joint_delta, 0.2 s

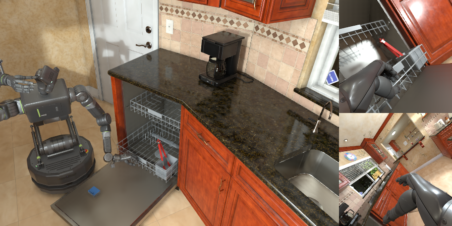R joints 135 37 -27 133 -108 86 -42, 405 -43 980, 21 97 -10, 97 -20 13, 96, tips 15 -12 123, 21 106 124, 4 106 125, -13 107 122, -28 104 102. L joints 20 28 -26 70 126 82 -46, 405 508 127, 23 60 -76, -14 -75 -64, 14, tips 15 -32 124, 21 -61 125, 4 -62 125, -13 -62 121, -25 -63 109. Torso joints 12. Camera 1919 -14 1667, -73 40 -55, 46 89 2

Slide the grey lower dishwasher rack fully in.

L471544530472512458528501t500500500i500500500m500500500r499495501l491489500
